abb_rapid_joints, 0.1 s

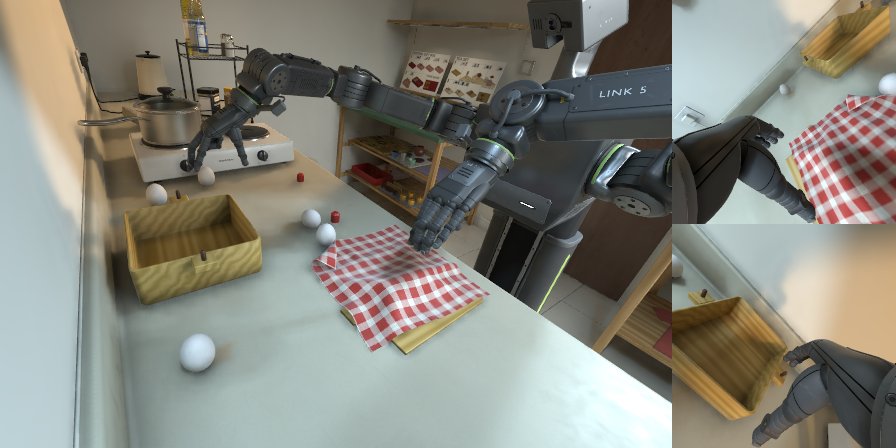R joints 108 44 -98 68 80 -63 26, 686 -308 154, 6 -7 -100, 100 1 6, 81, tips 13 -11 103, 20 89 104, 5 90 105, -8 34 56, -18 32 50. L joints 135 34 -116 122 83 -68 88, 467 80 145, 0 0 -100, -100 0 0, 81, tips 13 10 103, 18 -89 104, 3 -90 105, -11 -90 102, -24 -88 86. Torso joints 659. Base. Camera 845 335 403, -50 -70 -52, -84 55 7
T_ROB_R: MoveAbsJ [107.6,43.9,-98.2,68.4,79.7,-62.7,26.2], vmax, fine, tool0;
T_ROB_R: g_MoveTo 80.6;
T_ROB_R: Set_thumb [12.7,-10.6,103.2];
T_ROB_R: Set_index [19.7,89.0,104.3];
T_ROB_R: Set_middle [5.3,89.6,105.3];
T_ROB_R: Set_ring [-8.3,33.9,55.6];
T_ROB_R: Set_little [-17.9,32.5,50.3];
T_ROB_L: MoveAbsJ [134.7,34.2,-116.2,122.5,83.4,-68.3,88.2], vmax, fine, tool0;
T_ROB_L: g_MoveTo 80.6;
T_ROB_L: Set_thumb [12.6,10.3,103.3];
T_ROB_L: Set_index [17.7,-89.0,104.3];
T_ROB_L: Set_middle [3.3,-89.5,105.2];
T_ROB_L: Set_ring [-10.5,-90.1,102.1];
T_ROB_L: Set_little [-23.7,-87.9,85.7];
Set_torso [659.0];
Set_base [0.0,0.0,0.0];

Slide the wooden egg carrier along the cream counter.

T_ROB_R: MoveAbsJ [107.2,43.0,-97.3,66.8,82.9,-65.9,28.0], vmax, fine, tool0;
T_ROB_R: Set_thumb [12.5,-10.3,103.3];
T_ROB_R: Set_index [19.3,89.0,104.3];
T_ROB_R: Set_middle [4.8,89.6,105.3];
T_ROB_R: Set_ring [-8.5,34.1,55.4];
T_ROB_R: Set_little [-17.7,32.5,50.7];
Set_base [-0.1,-0.1,0.0];
